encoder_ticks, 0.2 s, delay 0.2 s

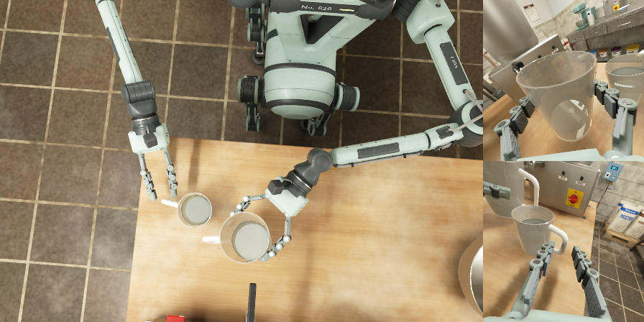R joints 44 97 -41 121 -108 25 -153, 600 -374 68, 89 24 -39, 26 -97 0, 38. L joints 103 19 -97 97 -153 39 -113, 699 -157 124, 78 -59 -22, -63 -74 -22, 100. Torso joints 250. Camera 624 -176 969, -12 -1 -99, -8 100 0
2553,3153,1578,3424,814,2336,305,38,3216,2269,943,3147,305,2495,766,100,250

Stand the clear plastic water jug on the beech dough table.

2598,3324,1533,3490,1033,2263,173,38,3202,2255,888,3003,436,2212,721,91,250
